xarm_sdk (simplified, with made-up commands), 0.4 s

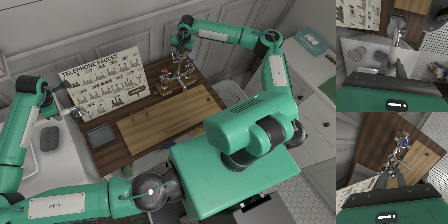R 694 -154 268, 0 0 -100, -68 -73 0, 26. L 505 498 343, 0 0 -100, -99 -13 0, 23. Base. Camera -6 270 1141, 41 -23 -88, -38 -92 7
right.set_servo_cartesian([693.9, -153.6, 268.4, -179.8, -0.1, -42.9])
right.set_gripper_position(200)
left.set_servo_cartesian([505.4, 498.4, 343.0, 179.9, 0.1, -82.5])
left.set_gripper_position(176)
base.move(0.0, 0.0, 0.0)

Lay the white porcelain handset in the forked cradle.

right.set_servo_cartesian([693.0, -152.4, 266.5, -180.5, 0.3, -92.5])
right.set_gripper_position(0)
left.set_servo_cartesian([505.7, 498.3, 343.8, 179.9, 0.0, -82.5])
left.set_gripper_position(0)
base.move(0.0, 0.1, 0.0)
